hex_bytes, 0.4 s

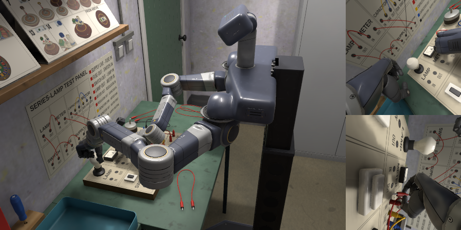R -262 810 1132, -24 61 75, -95 0 -30, 0, tips 12 36 105, 19 55 108, 7 45 63, -11 43 56, -22 42 51. L -336 714 918, 0 100 0, 73 0 -68, 10, tips 18 -29 106, 18 -65 108, 6 -43 74, -10 -41 66, -22 -39 59. Base. Camera 874, -2 50 87, 100 5 0

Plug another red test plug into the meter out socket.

7FC87D7A1800800800FFF8008008008008008008008008008008008008008008007FE7FD803800800800E5C800800800800800800800800800800800800800800800800800800
